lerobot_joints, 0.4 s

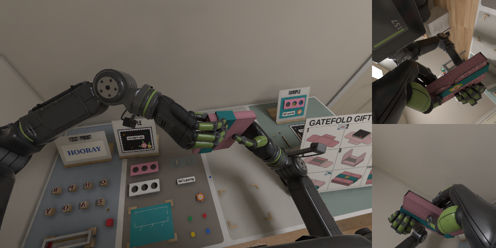R joints -16 26 8 117 143 -54 1, 333 -166 1095, -19 89 42, 97 11 20, 14, tips 16 37 123, 21 66 125, 3 66 124, -12 65 122, -28 64 109. L joints 70 30 -64 117 122 -52 -129, 319 -103 1146, 24 -93 -27, 96 19 19, 19, tips 16 -28 124, 22 -62 125, 4 -62 125, -12 -61 121, -28 -59 109. Torso joints 459. Base. Head -7 49. Camera 99 -10 1424, 65 -8 -76, -12 -99 0
{"right_j1.pos": -16.4, "right_j2.pos": 26.5, "right_j3.pos": 7.9, "right_j4.pos": 117.5, "right_j5.pos": 143.0, "right_j6.pos": -53.9, "right_j7.pos": 0.6, "right_grip.pos": 15, "right_thumb_x.pos": 16.1, "right_thumb_y.pos": 36.9, "right_thumb_z.pos": 122.6, "right_index_x.pos": 20.8, "right_index_y.pos": 65.8, "right_index_z.pos": 125.4, "right_middle_x.pos": 3.5, "right_middle_y.pos": 66.1, "right_middle_z.pos": 124.1, "right_ring_x.pos": -12.0, "right_ring_y.pos": 64.9, "right_ring_z.pos": 121.8, "right_little_x.pos": -27.8, "right_little_y.pos": 64.3, "right_little_z.pos": 108.9, "left_j1.pos": 70.5, "left_j2.pos": 30.0, "left_j3.pos": -64.1, "left_j4.pos": 117.1, "left_j5.pos": 121.9, "left_j6.pos": -51.9, "left_j7.pos": -129.3, "left_grip.pos": 20, "left_thumb_x.pos": 15.5, "left_thumb_y.pos": -27.5, "left_thumb_z.pos": 124.3, "left_index_x.pos": 22.3, "left_index_y.pos": -61.5, "left_index_z.pos": 125.2, "left_middle_x.pos": 4.3, "left_middle_y.pos": -61.8, "left_middle_z.pos": 125.1, "left_ring_x.pos": -12.2, "left_ring_y.pos": -60.6, "left_ring_z.pos": 121.3, "left_little_x.pos": -27.9, "left_little_y.pos": -58.8, "left_little_z.pos": 108.9, "t1.pos": 458.9, "forward.pos": 0.0, "left.pos": 0.0, "turn_left.pos": 0.0, "pan.pos": -7.0, "tilt.pos": 49.2}

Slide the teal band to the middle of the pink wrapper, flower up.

{"right_j1.pos": -16.4, "right_j2.pos": 26.4, "right_j3.pos": 7.9, "right_j4.pos": 117.5, "right_j5.pos": 143.0, "right_j6.pos": -53.8, "right_j7.pos": 0.6, "right_grip.pos": 0, "right_thumb_x.pos": 15.2, "right_thumb_y.pos": 60.0, "right_thumb_z.pos": 112.6, "right_index_x.pos": 20.3, "right_index_y.pos": 45.7, "right_index_z.pos": 118.2, "right_middle_x.pos": 3.7, "right_middle_y.pos": 62.9, "right_middle_z.pos": 122.9, "right_ring_x.pos": -12.3, "right_ring_y.pos": 61.6, "right_ring_z.pos": 121.1, "right_little_x.pos": -27.8, "right_little_y.pos": 63.6, "right_little_z.pos": 108.8, "left_j1.pos": 70.5, "left_j2.pos": 28.3, "left_j3.pos": -64.7, "left_j4.pos": 116.0, "left_j5.pos": 120.9, "left_j6.pos": -51.4, "left_j7.pos": -129.0, "left_grip.pos": 4, "left_thumb_x.pos": 18.1, "left_thumb_y.pos": -51.6, "left_thumb_z.pos": 116.8, "left_index_x.pos": 21.0, "left_index_y.pos": -48.5, "left_index_z.pos": 120.4, "left_middle_x.pos": 4.7, "left_middle_y.pos": -56.3, "left_middle_z.pos": 122.9, "left_ring_x.pos": -12.4, "left_ring_y.pos": -56.4, "left_ring_z.pos": 120.3, "left_little_x.pos": -27.9, "left_little_y.pos": -58.8, "left_little_z.pos": 108.9, "t1.pos": 458.9, "forward.pos": 0.1, "left.pos": -0.1, "turn_left.pos": 0.0, "pan.pos": -7.0, "tilt.pos": 49.2}
